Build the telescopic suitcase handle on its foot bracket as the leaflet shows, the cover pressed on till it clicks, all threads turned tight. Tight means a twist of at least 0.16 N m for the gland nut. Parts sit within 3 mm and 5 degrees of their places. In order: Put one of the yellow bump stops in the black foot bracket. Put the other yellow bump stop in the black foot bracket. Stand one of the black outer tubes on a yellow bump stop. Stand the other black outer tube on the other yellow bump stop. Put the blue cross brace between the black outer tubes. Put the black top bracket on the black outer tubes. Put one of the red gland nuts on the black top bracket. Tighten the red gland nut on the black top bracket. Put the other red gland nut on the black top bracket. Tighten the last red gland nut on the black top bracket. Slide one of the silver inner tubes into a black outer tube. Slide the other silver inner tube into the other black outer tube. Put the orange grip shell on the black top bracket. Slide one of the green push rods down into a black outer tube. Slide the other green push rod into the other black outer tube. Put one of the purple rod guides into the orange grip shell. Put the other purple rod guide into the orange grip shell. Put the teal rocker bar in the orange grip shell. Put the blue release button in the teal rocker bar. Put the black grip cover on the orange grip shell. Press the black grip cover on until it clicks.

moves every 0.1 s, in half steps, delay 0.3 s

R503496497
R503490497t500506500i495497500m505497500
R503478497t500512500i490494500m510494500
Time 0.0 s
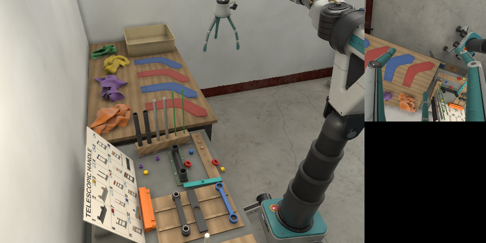C540 R546637562500600500509500400175t500404700i583548700m417548700e637576573

R503476497t500511500i490494500m510494500
Rt500511500i491495500m509495500
Rt500511500i490495500m510495500
Rt500511500i491495500m509495500
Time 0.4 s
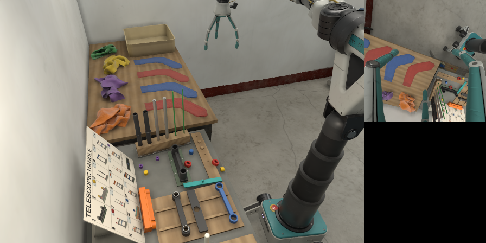C540 R546635562500600500509500400160t500414700i575543700m425543700e637576573

Rt500511500i491495500m509495500
Rt500511500i491494500m509494500
Rt500511500i491494500m509494500
R502496496t500511500i490494500m510494500
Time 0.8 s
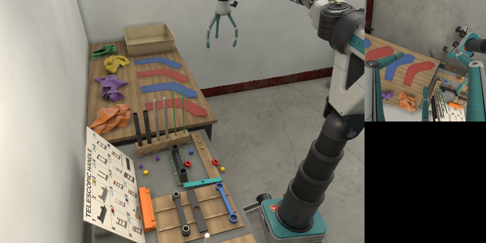C540 R546634562500600500509500400132t500428700i563536700m437536700e637576573

R503494495t500511500i490495500m510495500
Rt500511500i490495500m510495500
Rt500512500i490494500m510494500
Rt500512500i490494500m510494500
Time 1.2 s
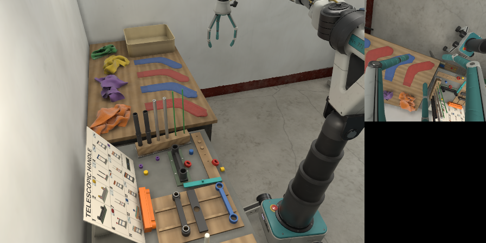C540 R546634561500600500509500400102t500443700i550529700m450529700e636576573

Rt500512500i490494500m510494500
Rt500512500i489494500m511494500
Rt500513500i489494500m511494500
Rt500506500i489494500m511494500 B501502500
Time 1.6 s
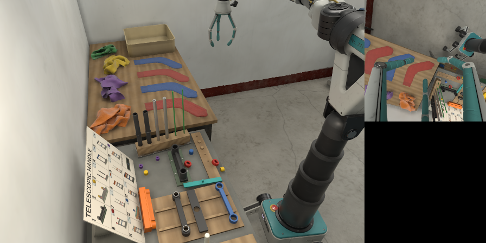C540 R546634561500600500509500400072t500459700i537522700m463522700e637576573

Rt500506500i495497500m505497500 B507510500
Ri495497500m505497500 B515523500
Rt500508498i493496498m507496498 B521533500
Rt500501500i498499500m502499500 B522534501
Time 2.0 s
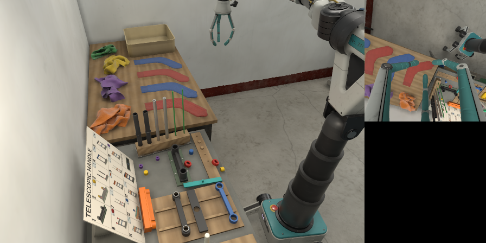C540 R546634561500600500509500400042t500473700i524514700m476514700e636576573

B517526501
B508511500
hold
hold
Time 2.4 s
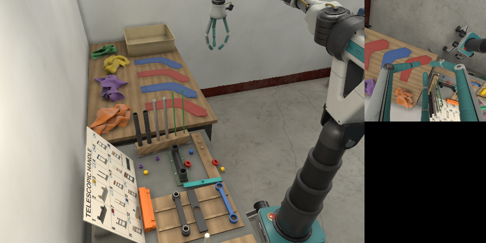C540 R538633545500600500509500400032t500478699i519511699m481511699e629576560

hold
hold
hold
hold
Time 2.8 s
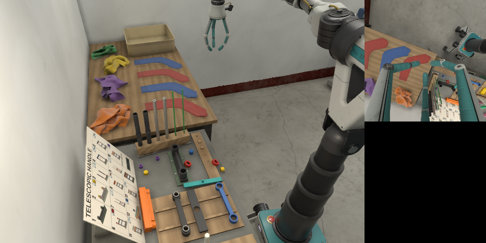C540 R538634546500600500509500400034t500477700i520512700m480512700e628576557

hold
hold
hold
hold
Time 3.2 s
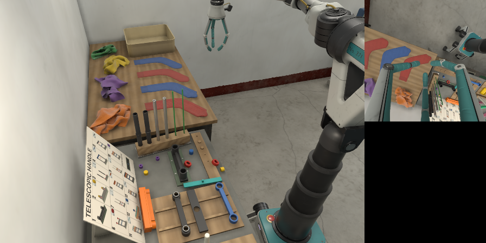C540 R538634546500600500509500400034t500476700i520512700m480512700e628576558

hold
R502510486500506500500 B500500500
R501526469500512500500
R497550446500520500500
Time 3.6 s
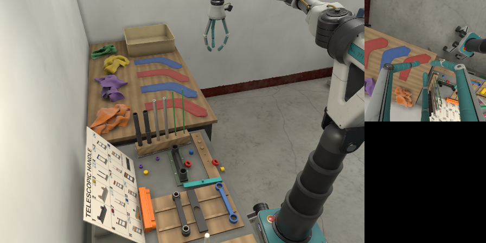C540 R538634545500600500509500400034t500476700i520512700m480512700e628576557

R496568428500526500500
R495582417500532500500
R493588411500536500500
R493590408500536500500
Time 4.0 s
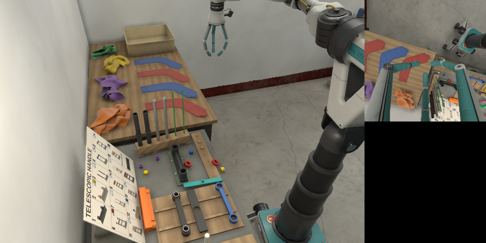C540 R537640539500600500500500400034t500476700i520512700m480512700e627576557

R494590410500536500500
R494590410500536503500
R494590410500536503500
R496590408498536501500
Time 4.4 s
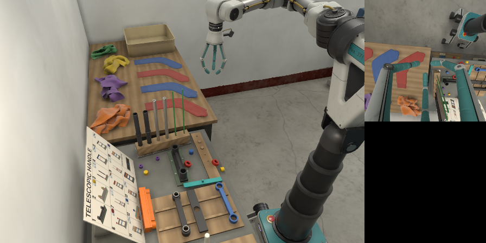C540 R535656524501600500479501402034t500476700i520512700m480512700e621578557

R496590408498536501500
R500586408500538500500
R504584407500538500500
R512580406498536501500
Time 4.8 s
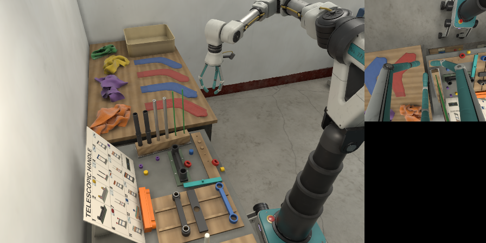C540 R534673508500600500457500410034t500476700i520512700m480512700e611583556

R516576408497536505500e457540481
R524572409489534512500
R528566411484534518500
R535562413479532522500
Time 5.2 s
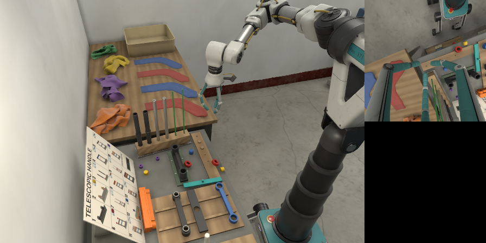C540 R534689491501600500437500422034t500476700i520512700m480512700e599592552

R539560412480532523500
R545556410482532525500
R550554406482532525500
R552554405481532528500
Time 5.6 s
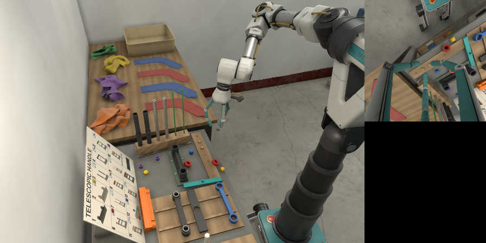C540 R538702474489599492423486437034t500476700i520512700m480512700e596599550

R552554405483532529500e507588471
R552554405485532530500e506604459
R547550406487530528500
R531548424490522523500
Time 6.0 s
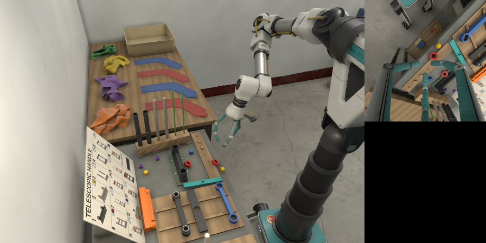C540 R545712457471595486416468456034t500476700i520512700m480512700e597610547

R514544447494516515500
R499536473
R492526486
R491514495500500503500
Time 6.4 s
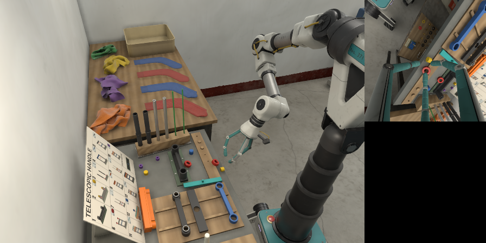C540 R551721442455588485416452473034t500476700i520512700m480512700e598630538

R495508497
hold
R500500500
hold
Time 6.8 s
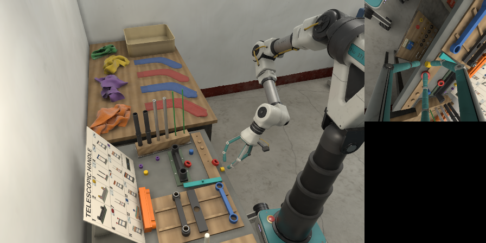C540 R550726440452587486417450476034t500476700i520512700m480512700e598636534

hold
hold
R495514497
R485528494
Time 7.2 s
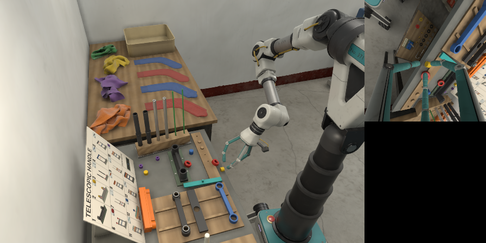C540 R550726440452587486417450476034t500476700i520512700m480512700e598636534

R481538492
R482534491
R491522495502500499500e489502493
hold
hold
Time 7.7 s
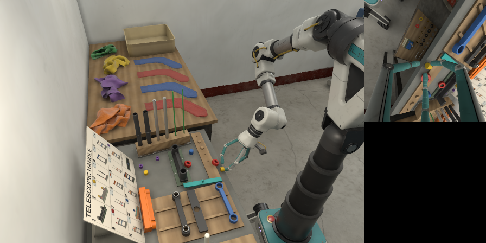C540 R547731439452587486417450476034t500476700i520512700m480512700e597638533

R500498497t500504500i497498500m503498500
Rt500506500i495497500m505497500
Rt500506500m505497500
Rt500505500i495497500m505497500
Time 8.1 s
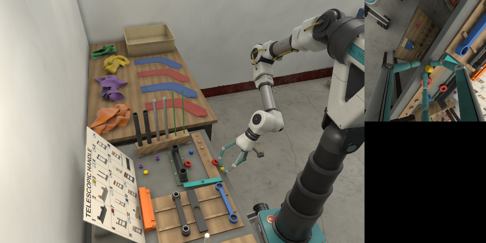C540 R546734439453587486417451475034t500476700i520512700m480512700e596639531

Rt500504498i495497498m505497498
R502498499i495497498m505497498
Rt500500501i497499499m503499499
Rt500499501i497500500m503500500
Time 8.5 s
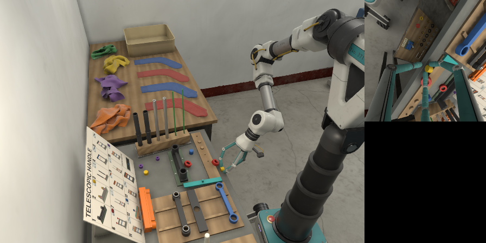C540 R546734439453587486417451475022t500484700i516509700m484509700e595639531

Ri496500500
Rm504500500
Ri495499499
Ri494499499m505499499
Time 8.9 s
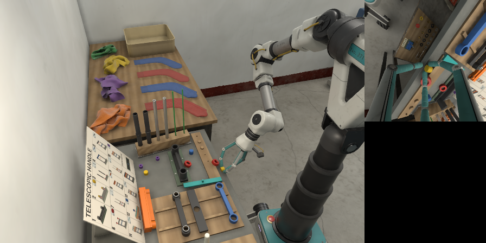C540 R546734439453587486417451475020t500485699i515508700m485508700e595639531

hold
Ri494499499m506499499
Ri493499499
R500500500
Ri492499498m507499498
hold
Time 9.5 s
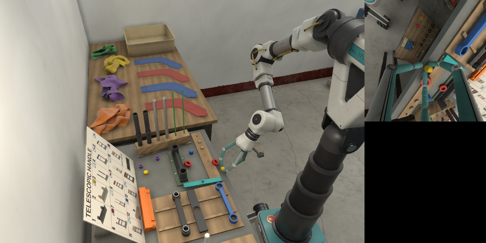C540 R546734439453587486417451475020t500485699i515508700m485508700e595639531

Rm507499498
Ri491499497m508499498
R502500499
R502490499i490499497
R499474498
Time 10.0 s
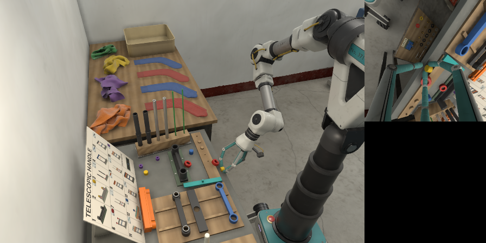C540 R546734439453587486417451475019t500485699i515508700m486508700e595639531

R492462496500496497500i489498497m509499497
R485464494504486489500
R477468493508476481500i489498497
R470472491510470477500m510499497
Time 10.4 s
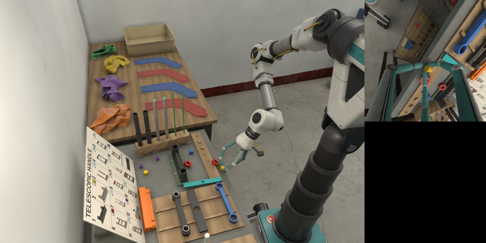C540 R545731439453587486417451475019t500485699i515508700m486508700e595638532

R467472491510468474500i488498496
R466474489513468474500m511498497
R466472486516468475500
R466474486517468476500i488498497m512498497e426462472
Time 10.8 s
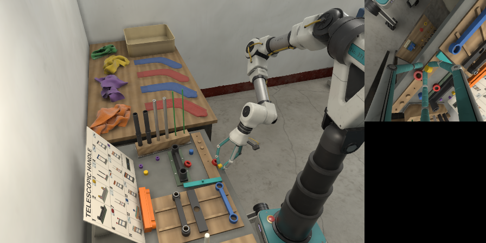C540 R541726438465592484416462461019t500485699i514508700m485508700e589633533

R467474488517466476500
R467476488518466478500i487498497
R466478486520468477500m513498496
R466480486521468478500i487498496
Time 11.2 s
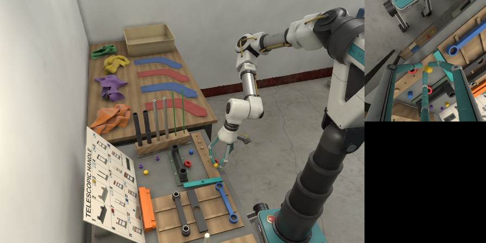C540 R536722436483598487422478442019t500485699i514507700m485508700e577627529

R466480484522468480500m514498496
R467482485523468481500
R469482484523468484500
R469484484524466486500i486498496m515498496
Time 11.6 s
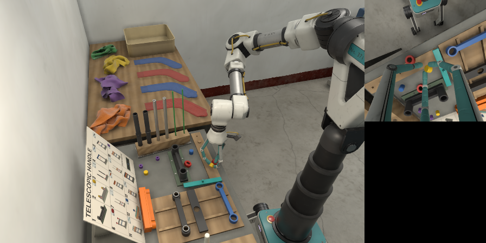C540 R530719435498600497434497425019t500485699i514507700m485508700e563622521

R469484484526466487500
R469486484527468489500i486498495
R471488483527468489500m516498495
R472488484528468490500i485499495
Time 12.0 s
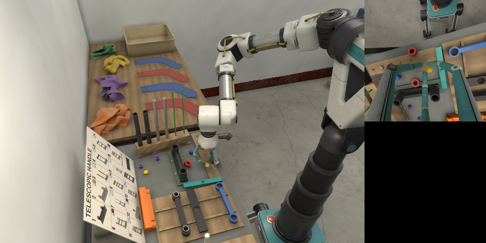C540 R525716433508599512452514414019t500485699i514507700m485508700e552619508

R472488484527466492500e464486416
R472488484528466493500m516497495e469484420
R472490484527468496500m517497495
R473490483529468497500i484498495
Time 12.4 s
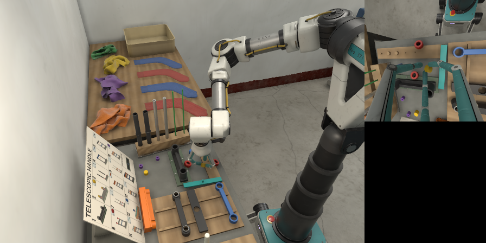C540 R519714432511595530472532410019t500485699i514508700m486508700e544617493

R473490483529468497500
R475490484530466499500m518497495
R475490484528466500500
R475490484528466503500i483498495
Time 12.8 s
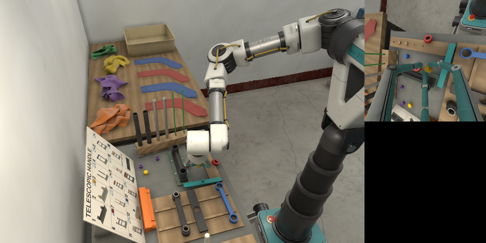C540 R514712430506588548492548413018t500485699i514508700m486507700e539615478

R475490484528468506500
R476490486528468506500m518498494
R476490486528468506500m519498494
R477492488528466509500i482498494
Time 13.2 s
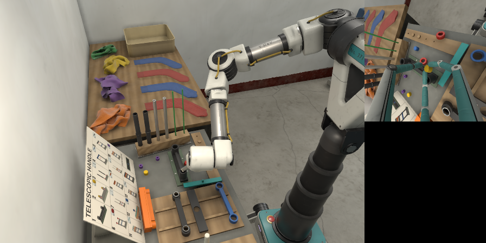C540 R508710429494577563509563423018t500485699i514507700m486507700e537615464

R479494486526466510500
R481496489526466510500
R484504490523470510500i481498494
R489516493519476511500m520497493
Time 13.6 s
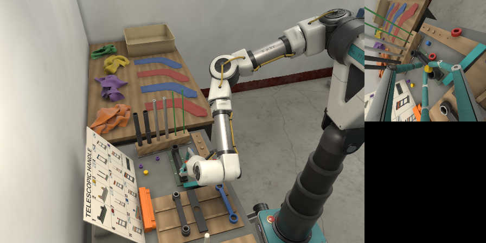C540 R502708427477565572521576438018t500485699i514508700m486508700e537615453

R493524495513482507500e512518470
R497526497509488505500e512516480
R502520499i480498494e509514485
R504514499503496503500m520497493
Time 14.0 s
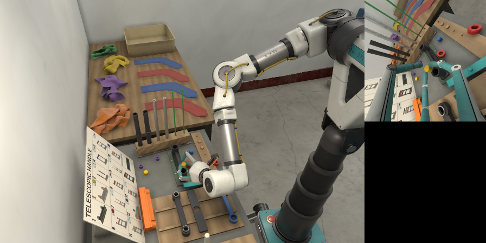C540 R498709426461553575525585454018t500485699i514508700m486507700e539617446

R502506499
R502502499m521497493
Ri479497493
hold
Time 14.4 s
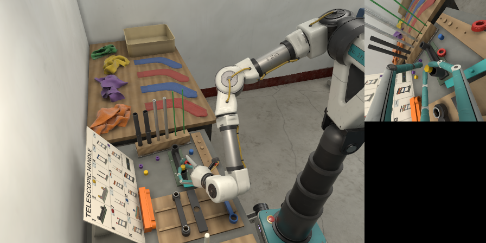C540 R497713426456549575526587458018t500485699i514508700m486507700e541620443

hold
Ri478497493
hold
Rm522497493
R503496500
Ri477497493
hold
Ri477497492
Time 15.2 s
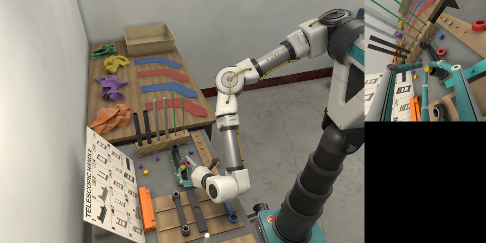C540 R497713426456549575526587458018t500485699i514508700m486507700e541620443

hold
R502498496i476497492
R502504493500500497500m523497492
R502508493499500496500
R502510493499500496500
R502508496
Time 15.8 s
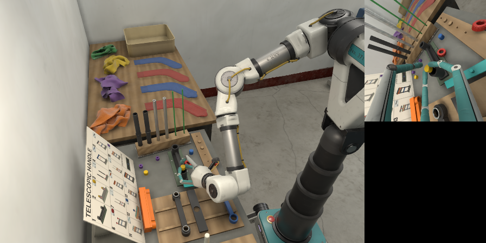C540 R497713426456549575526587458018t500485699i514508700m486507700e541620443

R502506499i475497492
Rt500497500i478498492m520499492
Rt500493500i482501492m516502493
Ri483501492m515502493
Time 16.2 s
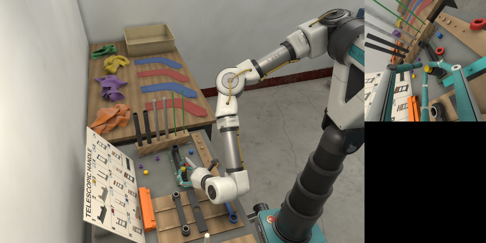C540 R497715425457551575528586457018t500485699i514508700m486507700e542621442

Ri485501493m515502494
R503500497i486501495
Ri487501496m514501496
Ri488501497m513501497
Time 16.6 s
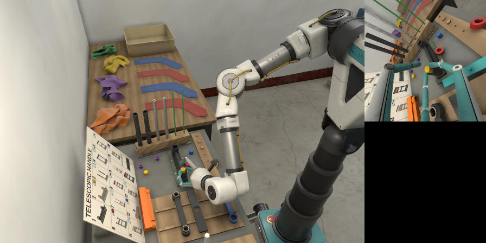C540 R497715426457551575528586457024t500479699i513509698m485510698e542621442

Ri489501497m512501497
Ri490501498m511501498
Ri490502498m510502498
R503498497i491502498m509502498
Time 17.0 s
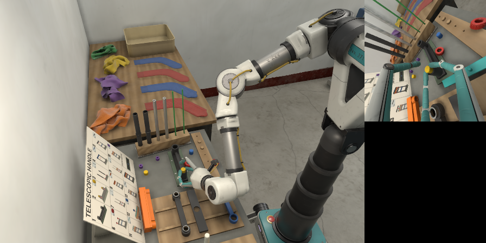C540 R497716426457551575528586457025t500478699i514510697m486510698e542622442

Ri492502499m508502498
R503496497i493502499m507502499
R503494497i493502499m506502499
R503492497i494502499m505502499
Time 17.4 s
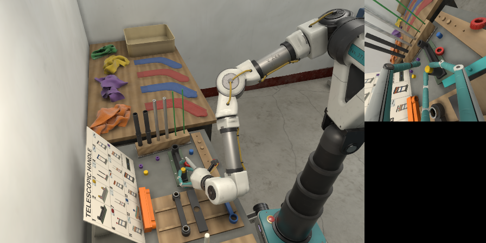C540 R497716426457551575528586457025t500478699i515510698m486510698e542622442

R503492497i495501499m505502499
R502490499i496501500m504502500
R502488499i497500500m503501500
R502486499i498500500
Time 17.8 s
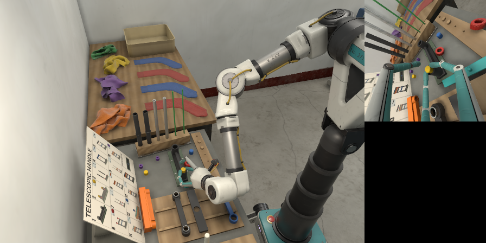C540 R497715426457551575528586457027t500478699i515512699m485511698e542621442

R502488499m502499499
Ri499499499m501499499
hold
Ri500498499m500499500
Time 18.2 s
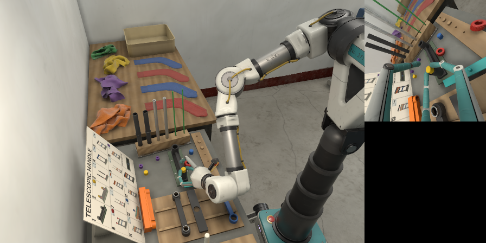C540 R497713425457551575528586457028t500478699i515513699m485513699e541620443

Ri501499500
Ri501499500m499499500
Ri502500500m498499500
Ri502500501
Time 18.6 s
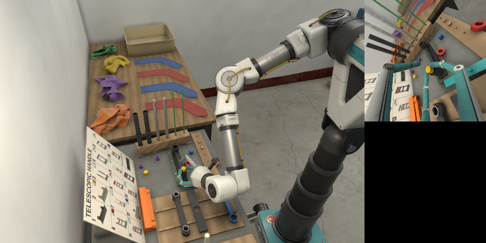C540 R497713426457551575528586457028t500478699i516512699m484512699e541620443

Rm498500501
hold
R503500500500500503500i501500500
R501504502497500505500
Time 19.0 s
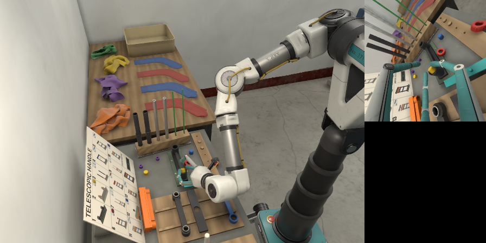C540 R497713426457551575528586457030t500478699i518511699m482511699e541620443

R503506503498500507500
R503506500
R503504500500500503500
R503502497t500498501i501501500m499500500
R502502499t500493501i505503500m495503500
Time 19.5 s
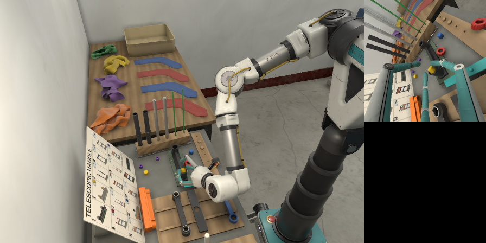C540 R497714426456551574526586456031t500478699i519511700m481511700e541620444

Rt500494500
Rm496502500
hold
hold
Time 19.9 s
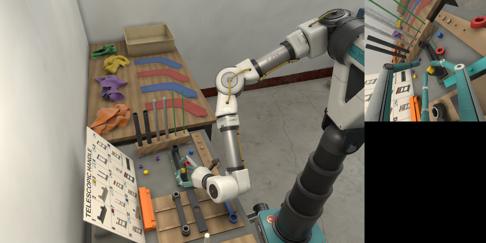C540 R497715426455550574525586456036t500475700i521512700m479512700e541621444

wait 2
R503482497t500504500i496498500m504498500
R502468499499500498500t500503500i495497499m505497499
R501466502492502496500t500508498i490494497m511494497
R500476503485504491500t500501500i498499500m502499500
R499486506476508486500i502501501m498501501e479466548
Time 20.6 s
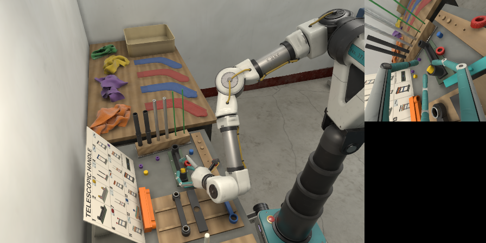C540 R497714426455550574525586456042t500473699i523514700m476514700e541621444

R497490505471510483500t500498501
R497490505467512481500
R497492505464512480500
R497492505464510480500
